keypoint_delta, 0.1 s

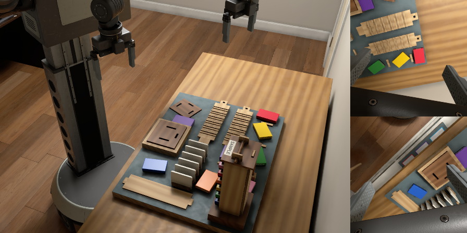R -188 641 999, 0 100 0, 79 0 61, 110. L 208 579 1122, 0 100 0, 76 0 65, 110. Base. Camera 1756, 0 64 77, 100 0 0

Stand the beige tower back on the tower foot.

R507515482526501537482499463 L500500500 B500500500
